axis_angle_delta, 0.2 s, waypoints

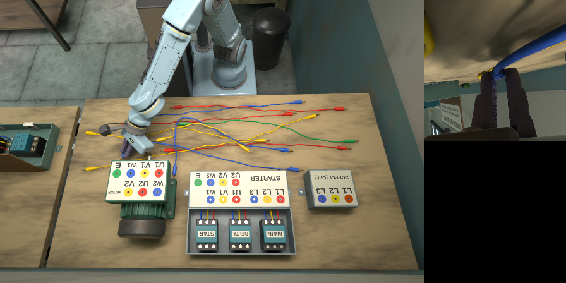R -294 -450 27, -52 -50 -70, 70 -72 -1, 10. Base. Camera 13 -753 779, -3 40 -92, 100 -1 -4

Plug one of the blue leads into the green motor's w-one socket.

position: -0.6 0.5 1.8; rotation: 0.34 -0.42 -0.84 8.3; gripper: 0.0
base: 0.0 0.0 0.0
